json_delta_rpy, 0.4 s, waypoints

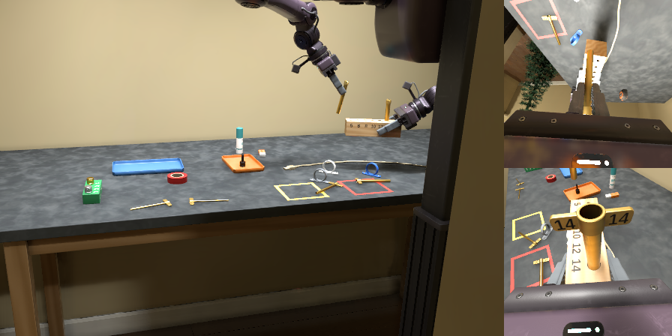R 434 -93 141, 29 80 -53, 94 -34 -1, 50. L 471 40 270, -21 -55 -81, 95 -29 -4, 11. Base. Camera -1085 796 543, 91 -27 -31, -27 -96 2

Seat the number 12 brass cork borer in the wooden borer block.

{"right": {"position": {"x": -0.2, "y": -0.4, "z": 0.8}, "rotation": {"roll": 0.1, "pitch": -0.1, "yaw": 0.0}, "grip": 0.36}, "left": {"position": {"x": -25.1, "y": -125.0, "z": -10.5}, "rotation": {"roll": -12.1, "pitch": 1.5, "yaw": -2.4}, "grip": 0.00}, "base": {"forward": 0.0, "left": 0.2, "turn_left": 0.0}}
